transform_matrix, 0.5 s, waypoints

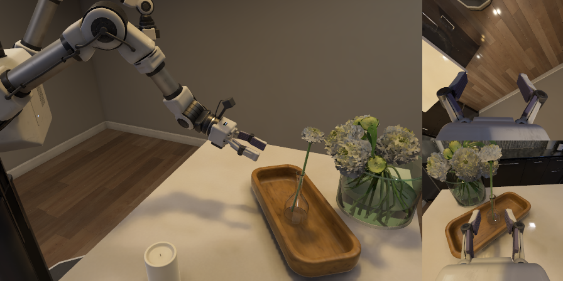R 725 -467 205, 66 -67 -34, -71 -71 -1, 50. L 564 248 328, 0 0 -100, 0 100 0, 96. Camera 392 -1105 603, 27 85 -46, 95 -32 -4
right matrix: 0.237 -0.709 0.664 0.725 -0.246 -0.705 -0.665 -0.467 0.940 -0.006 -0.341 0.205; gripper: 0.050
left matrix: -1.000 0.000 -0.002 0.564 0.000 1.000 0.001 0.248 0.002 0.001 -1.000 0.328; gripper: 0.096

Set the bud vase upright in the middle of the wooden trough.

done
